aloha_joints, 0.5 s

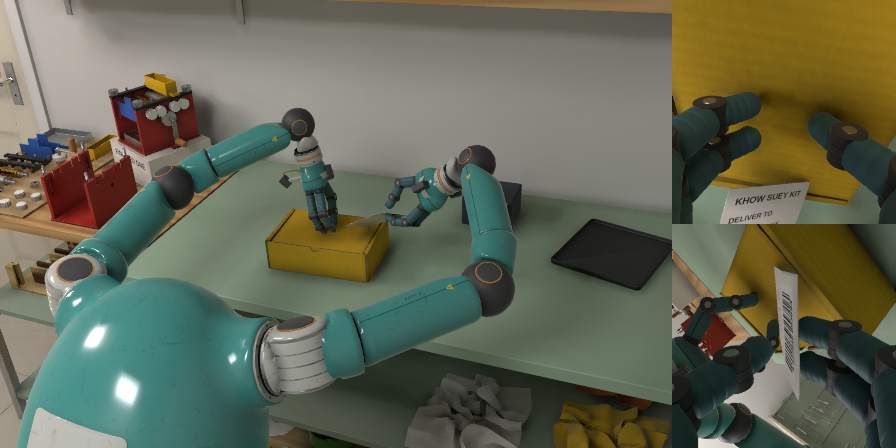R joints 107 74 -51 76 -47 79 -24, 609 -171 155, 6 79 -62, -57 -48 -67, 13, tips 0 -16 145, 12 15 147, -12 14 146. L joints 125 36 -61 59 -80 96 65, 609 -15 94, -4 -27 -96, 98 18 -9, 28, tips 0 23 146, 12 -21 146, -12 -21 146. Torso joints 328. Base. Camera -698 -751 942, 76 42 -49, 45 -89 -7
[2.185, 0.624, -1.060, 1.026, -1.403, 1.682, 1.126, 0.22, 0.000, 0.023, 0.146, 0.012, -0.021, 0.146, -0.012, -0.021, 0.146, 1.860, 1.289, -0.892, 1.319, -0.827, 1.370, -0.414, 0.10, 0.000, -0.016, 0.145, 0.012, 0.015, 0.147, -0.012, 0.014, 0.146, 0.328, 0.000, 0.000, 0.000]

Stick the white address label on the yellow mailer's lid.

[2.220, 0.493, -1.080, 0.861, -1.414, 1.665, 1.088, 0.27, 0.000, 0.029, 0.147, 0.012, -0.022, 0.146, -0.012, -0.022, 0.146, 1.937, 1.359, -0.963, 1.323, -0.861, 1.419, -0.042, 0.10, 0.000, -0.016, 0.146, 0.012, 0.016, 0.147, -0.012, 0.015, 0.147, 0.327, 0.000, 0.000, 0.000]
